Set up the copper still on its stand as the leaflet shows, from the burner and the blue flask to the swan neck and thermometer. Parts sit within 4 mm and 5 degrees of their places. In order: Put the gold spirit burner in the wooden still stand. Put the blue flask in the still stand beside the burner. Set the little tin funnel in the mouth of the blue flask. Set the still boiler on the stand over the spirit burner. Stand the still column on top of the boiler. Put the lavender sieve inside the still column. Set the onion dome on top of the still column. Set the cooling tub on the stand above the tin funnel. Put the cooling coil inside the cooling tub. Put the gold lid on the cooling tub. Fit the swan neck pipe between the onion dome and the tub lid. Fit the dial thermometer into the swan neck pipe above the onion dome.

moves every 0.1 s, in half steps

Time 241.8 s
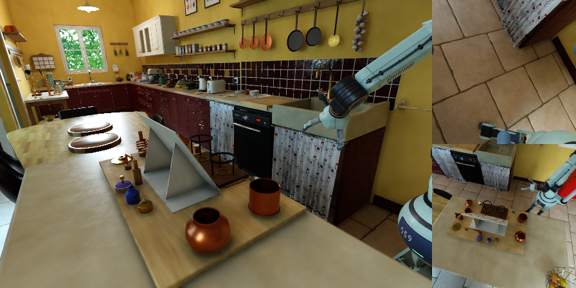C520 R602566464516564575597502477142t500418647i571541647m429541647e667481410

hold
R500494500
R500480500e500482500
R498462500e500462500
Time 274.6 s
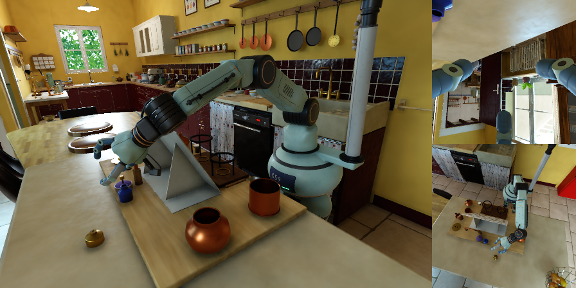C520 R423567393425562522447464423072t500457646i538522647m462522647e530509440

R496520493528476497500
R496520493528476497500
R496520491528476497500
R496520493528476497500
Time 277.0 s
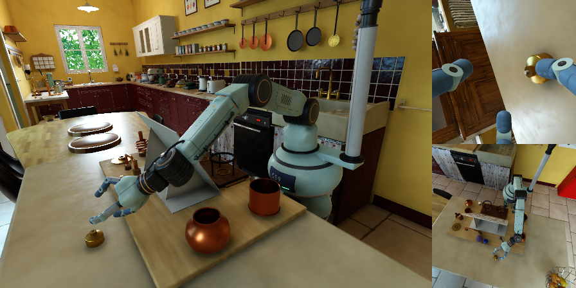C520 R418594384414551508541577450072t500457646i538522647m462522647e526523435

R497520495529476499500
R498520493529476499500
R497520495529478499500
R495520495527478499500
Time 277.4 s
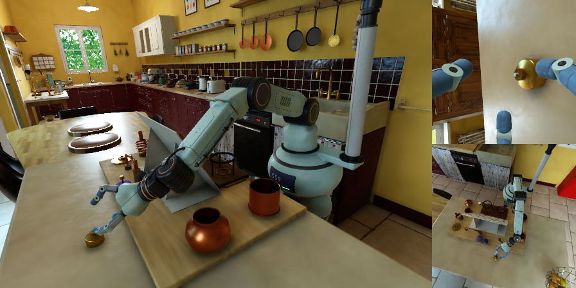C520 R418598382414550504548585476072t500457646i538522647m462522647e525525435

R495516495525480500500
R497514497521484499500
R497512497516486500500
R496510499513488499500
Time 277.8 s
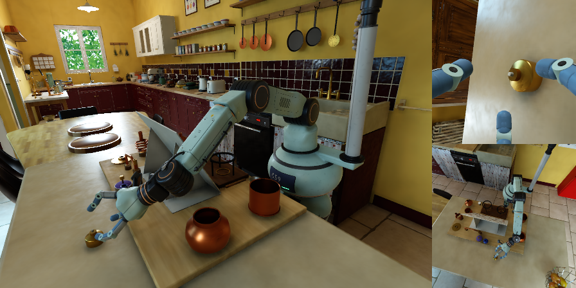C520 R417601381413550501550587495072t500457646i538522647m462522647e525527435

R498506500510492501500
hold
R500502498
hold
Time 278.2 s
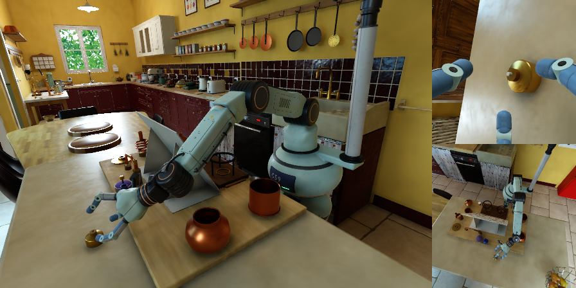C520 R417602381413550501550587499072t500457646i538522647m462522647e524527435

hold
R490512499
R480522497
R474528496
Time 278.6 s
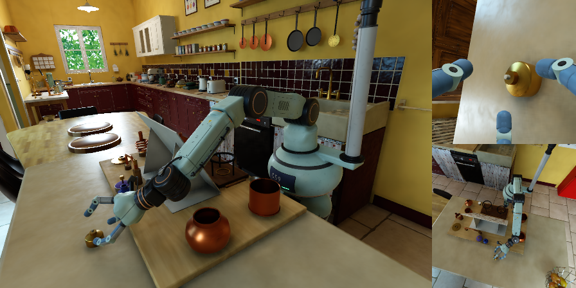C520 R414605381413550501550587499072t500457646i538522647m462522647e523531435

R474528498
R476524498
R480518499
R482516499
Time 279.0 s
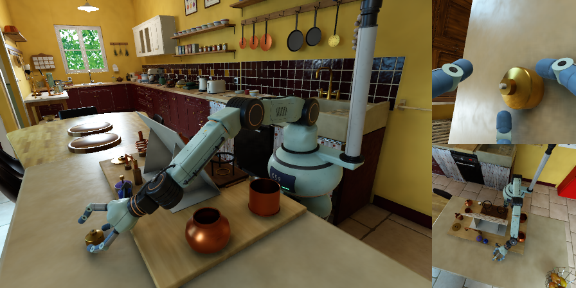C520 R409610381413550501550587499072t500457646i538522647m462522647e521540435

R485514500
R492508500
hold
hold
Rt500506500i495497500m505497500
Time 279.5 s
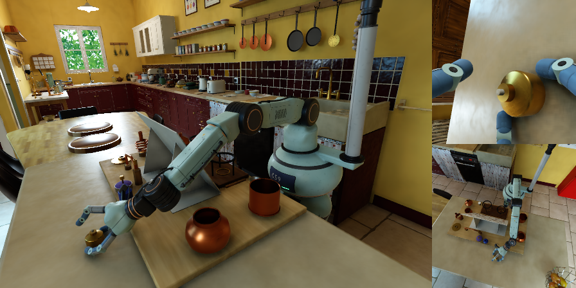C520 R407611381413550501550587499072t500457646i538522647m462522647e520544435

Rt500501500i498499500m502499500
Rt500505499i493496499m507496499
Rt500505500i496497500m505497500
Rt500504500i496497500
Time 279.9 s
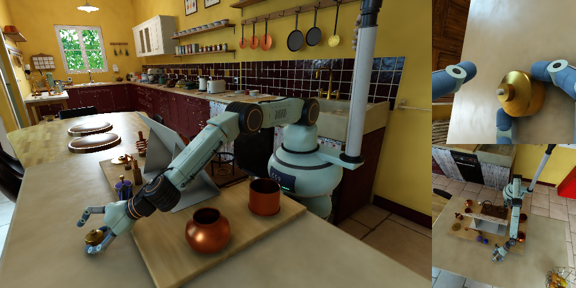C520 R407611381413550501550587499060t500462646i533519646m467519646e520544435

Rt500504500i496498500m504498500
Rt500501500i498499500m502499500
Rt500504499i494497498m506497498
Rt500507498i490495497m510494497
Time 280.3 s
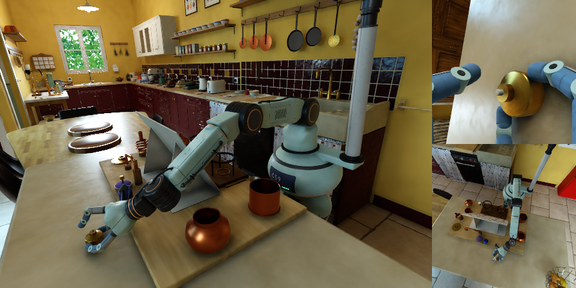C520 R407611381413550501550587499053t500466646i530517646m470517646e520544435

Rt500508498i489494496m511494496
Ri490495497
Rm510496497
R500496500t500495502i499502501m500503501
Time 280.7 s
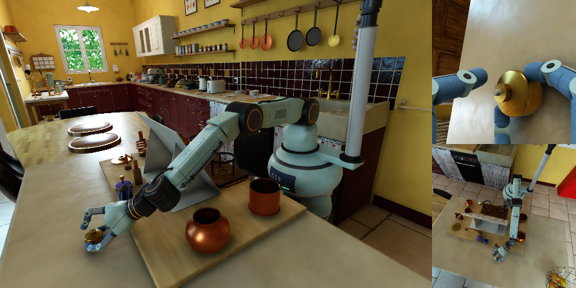C520 R407611381413550501550587499046t500473644i530515645m471514645e520544435

R500488500
R500476500t500495502i498503501m501504501
R500466500i497501501
R500462500
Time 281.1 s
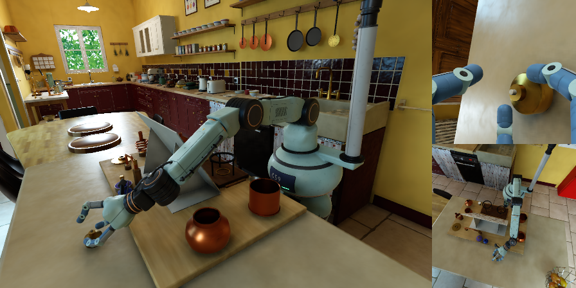C520 R407606380413550501550587499051t500467646i529518647m471518647e520541435

R502464500i499499500m501499500
R500466500
R500480500i501499499
Rm500499500
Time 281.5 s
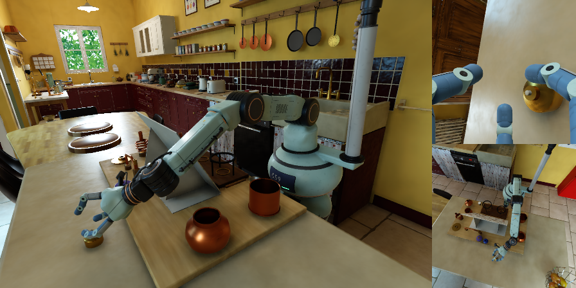C520 R407600381413550501550587499049t500467646i528517647m472517647e521536436

hold
R500500500
R500500500t500494500i505503500m494503500
R500506500t500491500i508504500m492504500
R500512500i507504500m493504500
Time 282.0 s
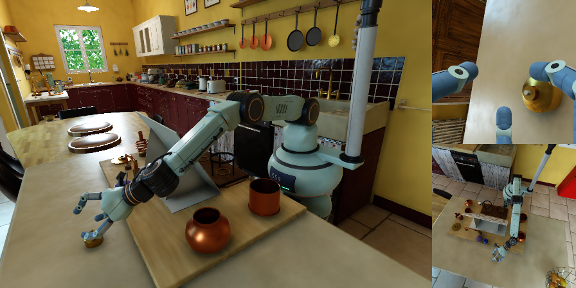C520 R407601381413550501550587499062t500461647i534519646m466519647e521536436

R500514500
R500514498
R500514498
R500514498
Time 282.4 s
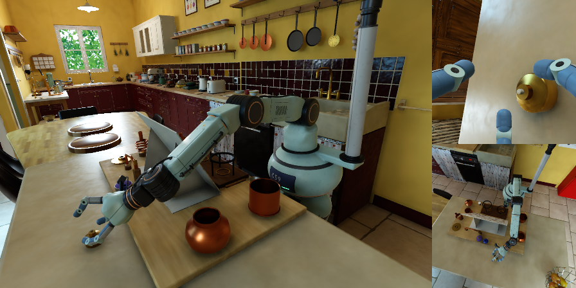C520 R407604380413550501550587499067t500458647i536521646m464521647e520539435

R500516500
R502522500
R500522500
R500522500
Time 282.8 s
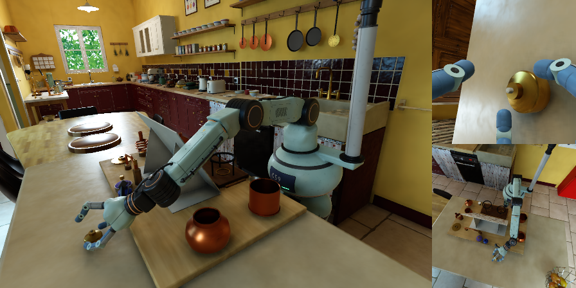C520 R408608380413550501550587499067t500458647i536521646m464521647e520542435

R500520500
R500518500
hold
R500502500
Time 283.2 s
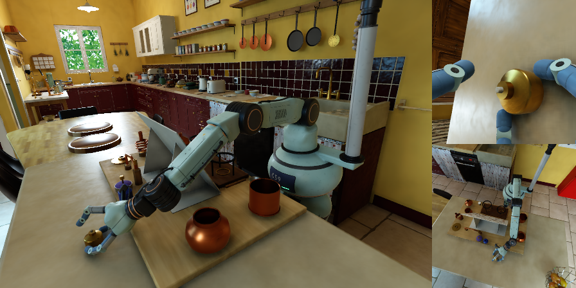C520 R408611380413550501550587499067t500458647i536521646m464521647e520544435

Rt500505500i496498500m504497500
hold
Rt500505500i496498500m505497500
Rt500505500i496498500m505498500
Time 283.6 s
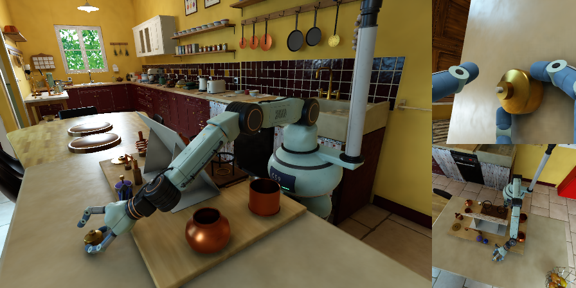C520 R408611380413550501550587499058t500463647i533519646m468518647e520544435

Rt500505500i496498500m505498500
Rt500505500i496498500m505497500
Rt500505500i500500501m501499500
Rt500505500i501500500
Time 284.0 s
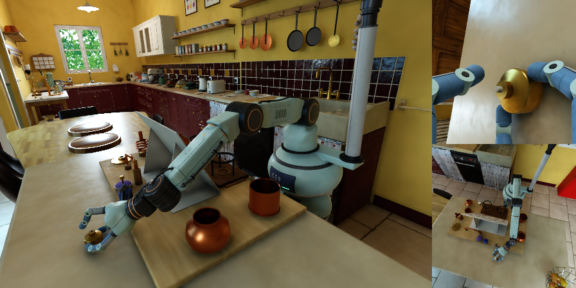C520 R408611380413550501550587499051t500470647i531518647m471517647e520544435

Rt500505500
Rt500505500i500500499
Rt500505500
Rt500505500
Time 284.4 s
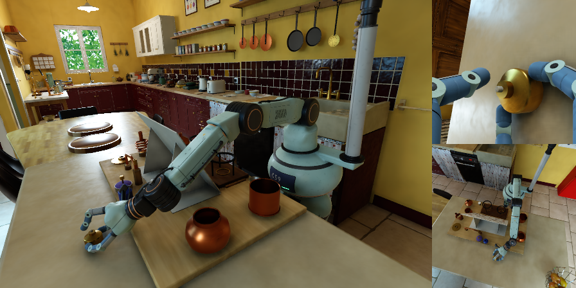C520 R408611380413550501550587499047t500476647i532518646m471517647e520544435

Rt500505500
Rt500505500
Rt500505500
Rt500505500
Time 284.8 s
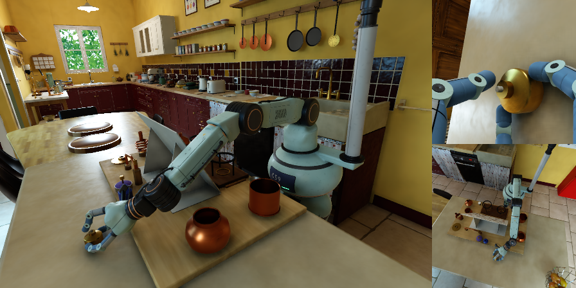C520 R408611380413550501550587499043t500482647i532518646m471517647e520544435

Rt500505500
Rt500505500
Rt500505500
Rt500502499i496498500m505497499
Rt500507496i488494497m513493496
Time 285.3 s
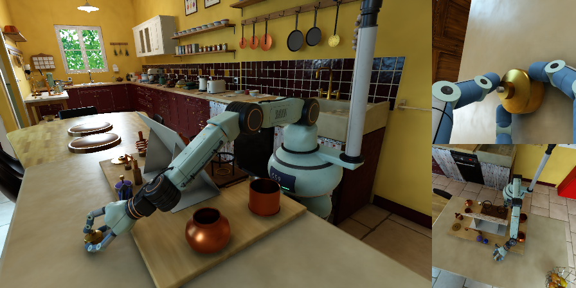C520 R408611380413550501550587499038t500487647i531518646m472516647e520544435

Rt500512492i481490493m519489492
Rt500514492i480489492m520490491
Rt500513493i481490493m519490492
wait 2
R500494500
R500486500
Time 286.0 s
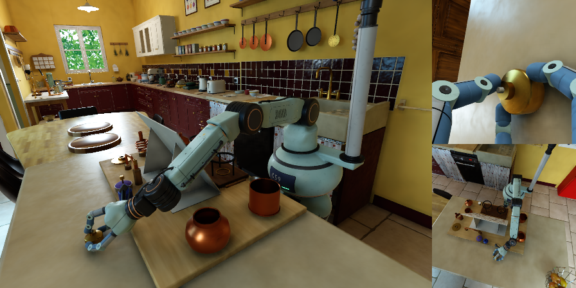C520 R408611380413550501550587499035t500488645i530516646m473514646e520544435

R500480500
R500476500t500510495i481490493m519491492
R500474500
R500470500
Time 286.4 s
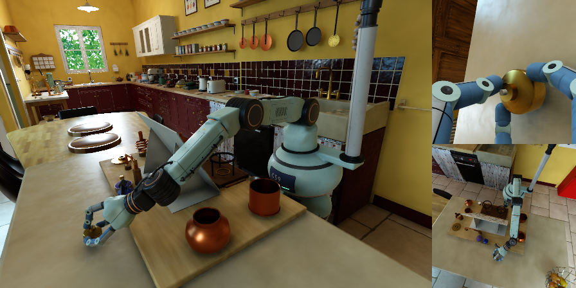C520 R408606380413550501550587499034t500490644i530516646m473514646e520540435

R500468500t500509495i480490493m520492492
R500472500
R500484500
hold
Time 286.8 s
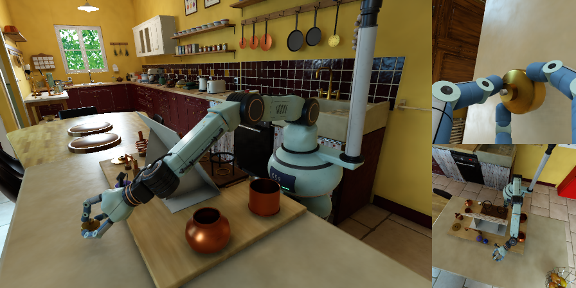C520 R408600380413550501550587499034t500490644i530516646m473515646e521537435

hold
R509500504500504498500
R520498511499512498500
R531498516499518498500t500508496i479491492m520492492
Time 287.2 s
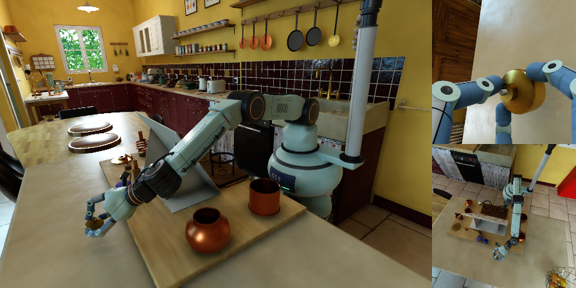C520 R410600382414551505551586496034t500490644i530516646m473515646e522535435

R536500519499522498500
R542500521499526496500
R546500524499530496500
R547500526499530496500
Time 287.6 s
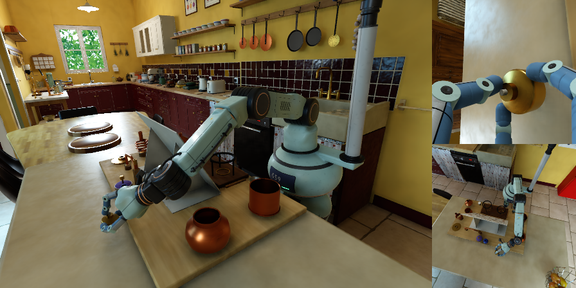C520 R420601387418553522551585485034t500490644i530516646m473515646e525532433

R547500524499530496500
R547500524497530495500i479492492m521493492
R547500526497530495500
R547500526499530496500
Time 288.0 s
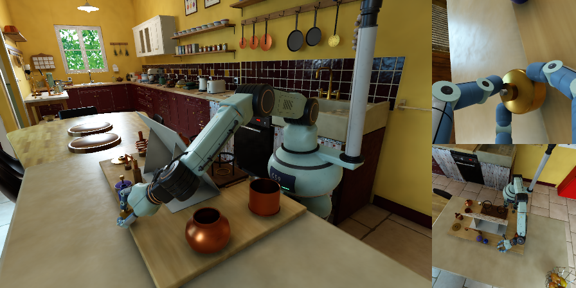C520 R430601393426556537549583472034t500490644i530516646m473515646e528530431

R545500526499532496500
R544500523499530496500
R542500523497528495500
R538500522499524496500t501507497i478492492m521493492
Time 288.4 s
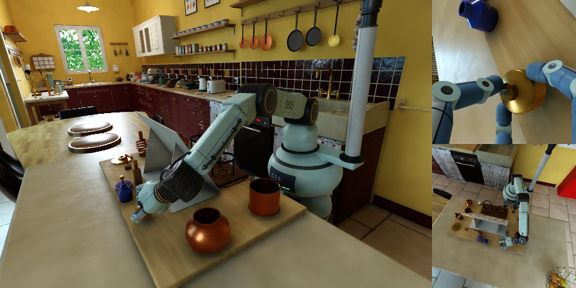C520 R440601399437559551544581461034t500490644i530516646m473515646e530530429

R531500518499520496500
R522504512499514498500
R513508507500510500500
R505512503
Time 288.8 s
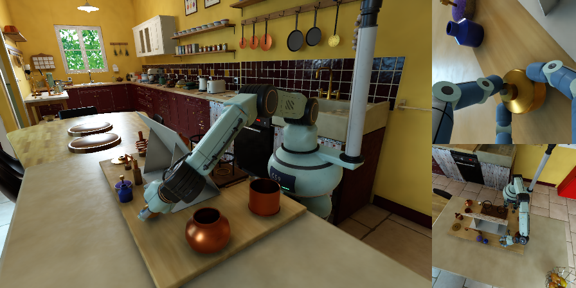C520 R444602401443560556541580457034t500490645i530516646m473515646e530530429

R501516502500502498500
R500516500
R500514500
Rt501506497i477493492
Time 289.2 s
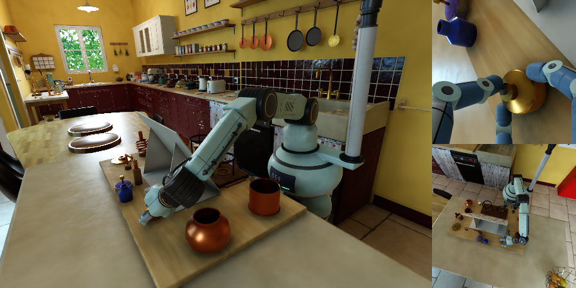C520 R444605401444560557542580456034t500490645i530516646m473515646e530532428

R500502500
hold
Rt501506497i478493492
Rt501504498i483494494m516494494
Rt500501499i494498498m506498498
Rt500499500i501501500m499501500
Rt500497500i503502500m498502500
Rt500495500i504503500m496503500
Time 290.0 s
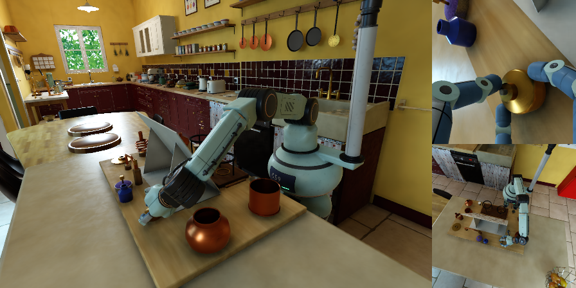C520 R444605401444560557542580456038t500488645i532517646m471516646e530533428

Rt500476501i515509500m485509500
Rt500476501i513508500
Rt500478501i506504500m493504500
Ri497499500m502499500
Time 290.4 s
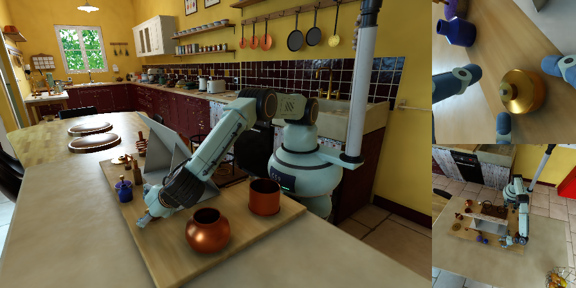C520 R444606401444560557542580456073t500464646i544525646m459523646e530533428

Ri493497500m506497500
Ri493496500
hold
hold
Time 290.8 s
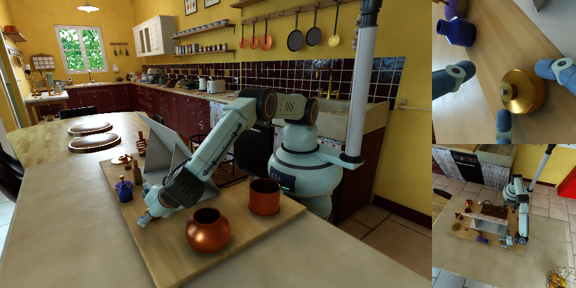C520 R444605401444560557542580456067t500459646i537521646m464521646e530533428

hold
R500486500
R500470500
R500460500
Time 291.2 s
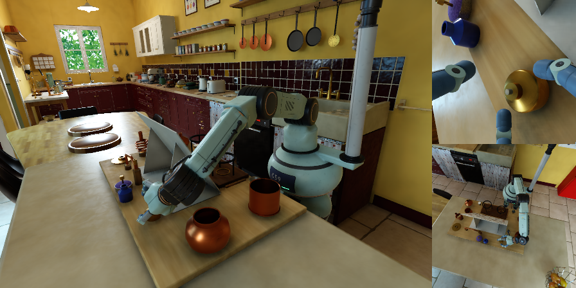C520 R444603401444560557542580456066t500459646i536521646m465520646e530531429

R500456500t500506500i495498500m505497500
R504454501498502501500t500512500i490494500m510494500
R508454500496504501500i490494500m510494500
R512470501489512503500t500512500i490494500m510494500
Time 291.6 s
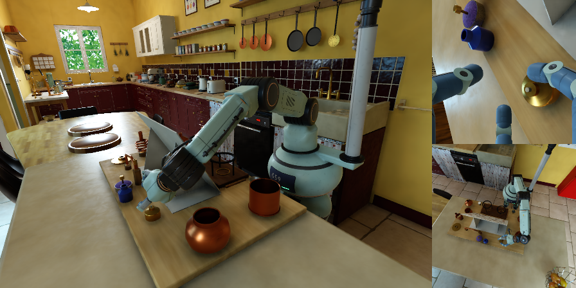C520 R445593401444561556541579454048t500469646i529516646m472516646e531524430

R514486501482520506500t500512500i490495500m510494500
R514496501478524507500t500512500i490495500m510494500
R515498500478526507500t500511500i490494500m511494500
R516498500476528506500t500505500i491494500m505498500
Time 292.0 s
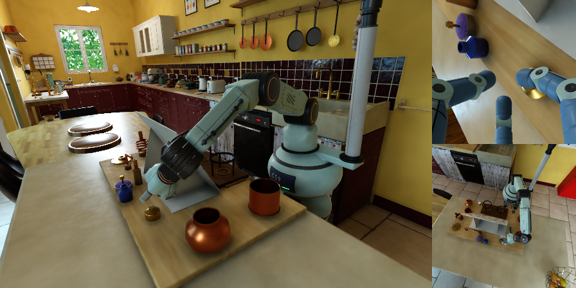C520 R448591402450567555528573437022t500483647i518510647m483509647e532521431

R516498500476528506500t500504500i496497500m505497500
R516498502476528506500i496498500m503498500
R516498502478528505500t500504498i496498497m506497497
R516496502478528505500t500501500i499500500m501499500
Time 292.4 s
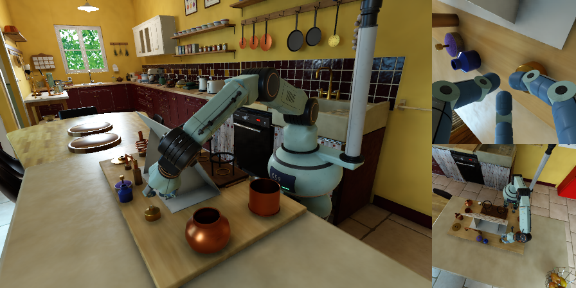C520 R452591402458574552510561421010t500487646i512507646m488507646e532518433

R516494504478530505500i499500500m501500500
R513490505478530505500
R511488507480530505500
R504486507480530505500
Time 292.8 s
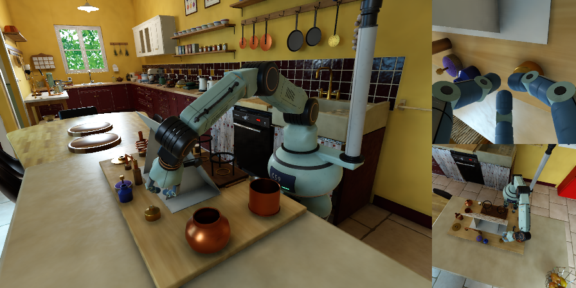C520 R455589403466581548488547413009t500487647i511507646m489507646e532514435

R500486508480530505500
R498484508480530505500
R496484507480530505500
R492486506481530503500
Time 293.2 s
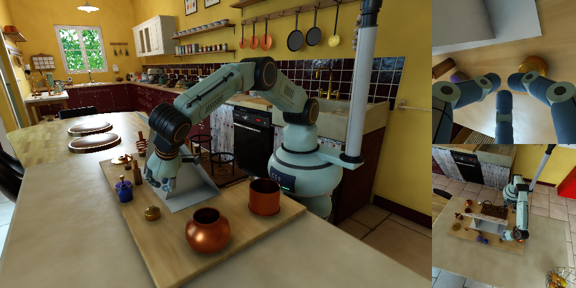C520 R455586404473586542466533412009t500487647i511507646m489507646e530510439

R488486505483532504500
R485488502483532504500
R484492498483532504500
R484494496483532502500
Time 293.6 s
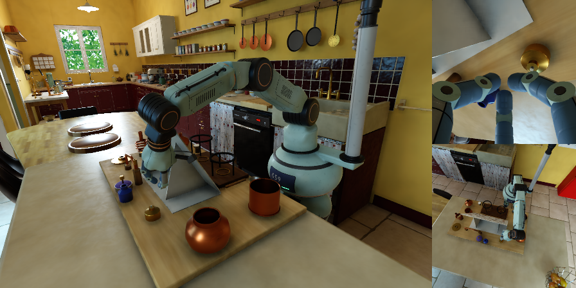C520 R453583404480591536445520419009t500487647i511507646m489507646e527512441

R483498496483532502500
R483500494483532502500
R483504494483532502500
R485506494483532502500
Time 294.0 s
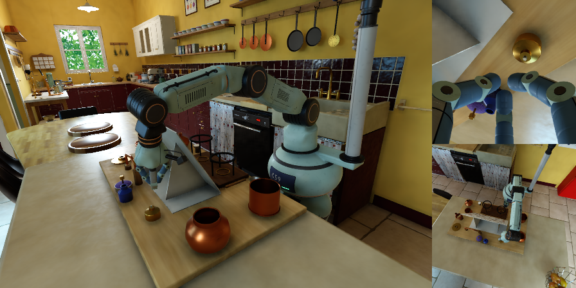C520 R449584403487595528426509433009t500487647i511507646m489507646e523517442

R487508495483532502500
R489510495483534502500
R489512495485534500500
R493516496486534499500
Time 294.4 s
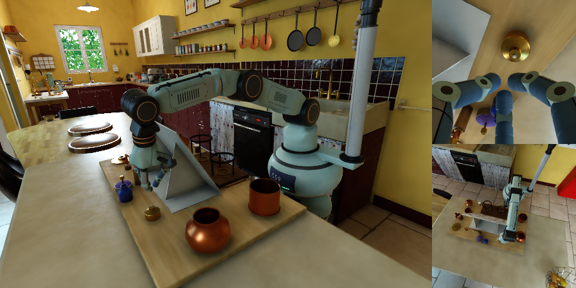C520 R447586402492598519412502453009t500487647i511507646m489507646e520520444

R494518499484534498500
R494516500484534500500
R496514501486532499500
R498514500486530499500
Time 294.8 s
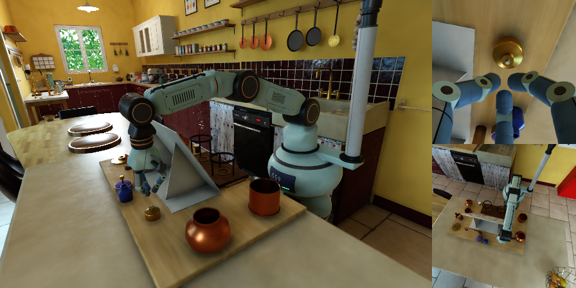C520 R446589401496599510403499477009t500487647i511507646m489507646e518520446

R498516500488528497500
R498512500490526498500
R500512500490522498500
R500508502492516498500
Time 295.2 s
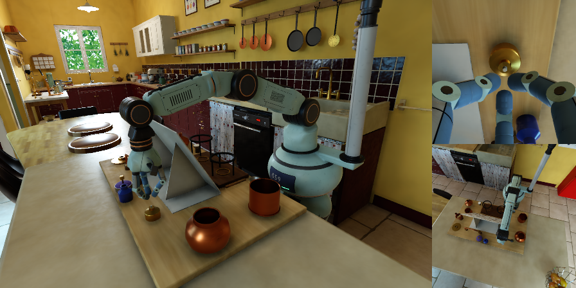C520 R446592401499600502400499496009t500487647i511507646m489507646e517519449

R500506502494510499500
R500502500498506500500
R500500500
hold
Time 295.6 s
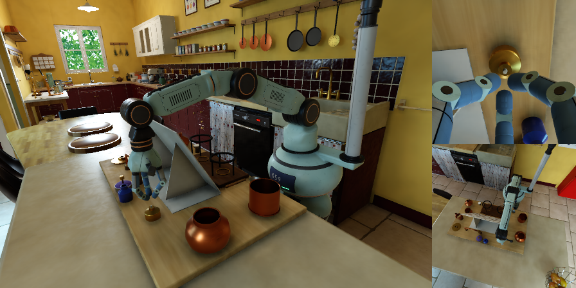C520 R446593401500600500400500502009t500487647i511507646m489507646e517518450

hold
R498512501
R495524503
R496532501
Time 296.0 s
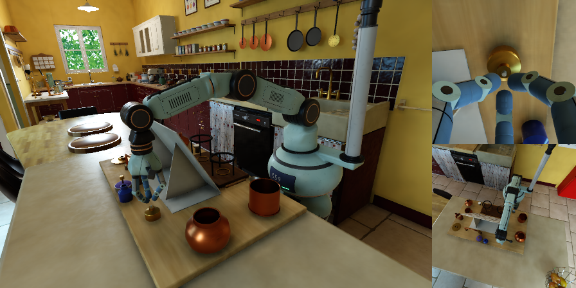C520 R445596401500600500400500502009t500487647i511507646m489507646e516519450

R498534500
R498530500
R500522500
hold
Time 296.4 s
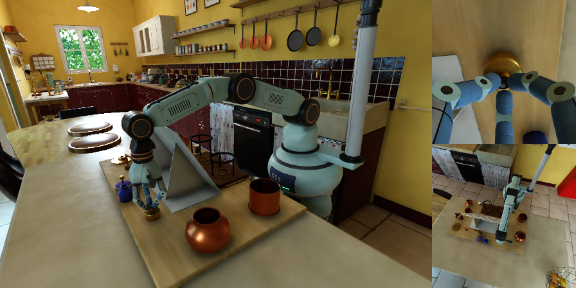C520 R445602401500600500400500501009t500488646i511507646m489507646e515522449

R500504500
hold
Rt500504500i497498500m504497500
hold
Rt500505500i497498500m500499500
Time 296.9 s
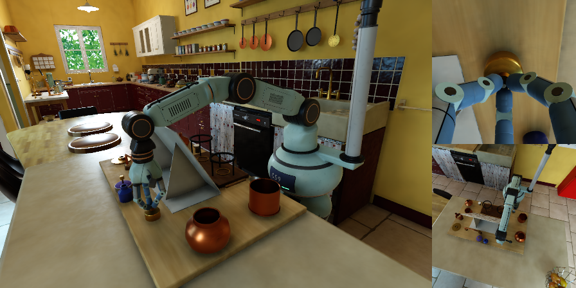C520 R445602401500600500400500501005t500490647i509506646m491505647e515522449

Rt500501500i496497500m499500500
Ri496497500
Rt500505498i495497497m506497497
Rt500512494i488493492m514492492
Rt500518490i482489486m521488486
R500500500t500518489i480488484m522487484
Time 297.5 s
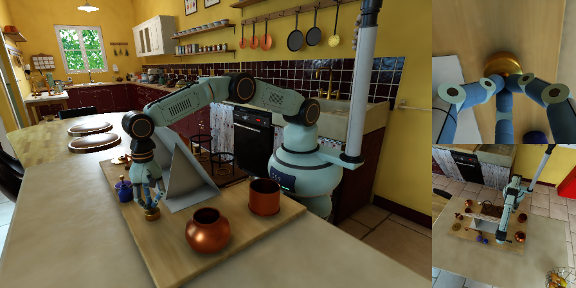C520 R445602401500600500400500501003t500491647i508505647m492505647e515522449

R500490500
R500478500t500515491i482489487m519489487
R500468500t500512494i485491490m516490490
R500468500
